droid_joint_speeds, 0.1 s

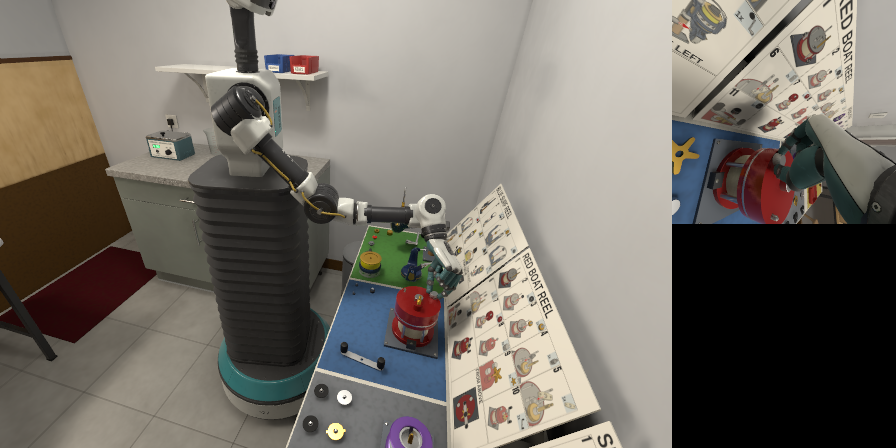R joints 37 0 55 -45 -80 35, 562 -362 134, -33 -37 -87, 74 -67 1, 6, tips 12 31 124, 16 59 124, 6 44 64, -10 41 57, -22 40 52. Torso joints 425. Base. Camera 334 -1015 712, -6 86 -51, 100 8 2

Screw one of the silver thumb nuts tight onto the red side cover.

[-0.01, 0.01, 0.01, 0.01, 0.00, 0.00, 1.00, 0.004, 0.015, 0.001, 0.000, 0.000, 0.000, 0.000, 0.000, 0.000, 0.000, 0.000, 0.000, 0.000, 0.000, 0.000, 0.000, 0.000, 0.000, 0.00]
